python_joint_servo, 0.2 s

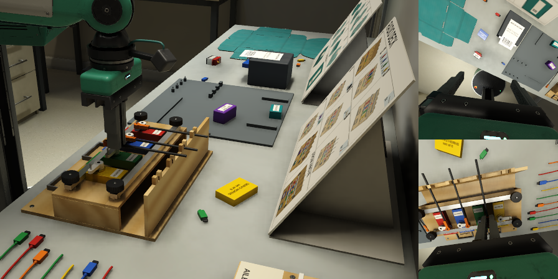R joints 62 101 -66 108 -87 84 24, 392 -622 105, 0 -1 -100, -28 -96 0, 6. L joints 117 30 -95 95 -66 97 -115, 563 111 319, 0 0 -100, 0 -100 0, 110. Torso joints 555. Base. Camera 526 -1298 431, 2 90 -43, 100 0 3
right.servo_j([1.074, 1.769, -1.159, 1.880, -1.511, 1.467, 0.416])
right.gripper.move(0.006)
left.servo_j([2.043, 0.532, -1.655, 1.654, -1.153, 1.693, -2.011])
left.gripper.move(0.110)
torso.move(0.555)
base.move(0.000, 0.000, 0.000)

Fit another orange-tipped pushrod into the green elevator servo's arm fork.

right.servo_j([1.069, 1.771, -1.166, 1.882, -1.514, 1.454, 0.417])
right.gripper.move(0.000)
